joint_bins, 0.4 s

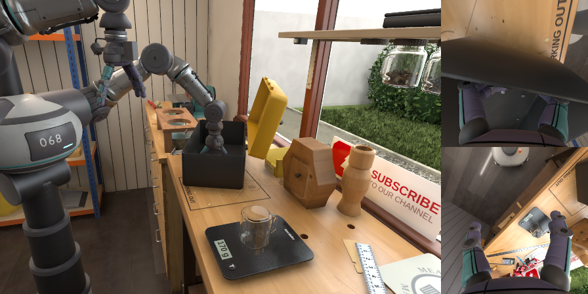R joints 143 -12 56 41 155 106 135, 324 23 357, 0 0 -100, 0 100 0, 83, tips 0 -50 96, 8 49 97, -8 49 97. L joints 136 28 -13 87 -15 -44 14, 343 363 89, 0 0 -100, -84 -54 0, 13, tips 0 13 84, 8 -12 85, -8 -12 84. Torso joints 390. Camera 722 -346 462, -42 83 -37, 89 46 3

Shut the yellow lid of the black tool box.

128 129 128 130 128 127 128 255 128 128 128 128 128 128 128 128 128 126 118 134 132 132 130 137 41 128 128 128 128 128 128 128 128 128 128
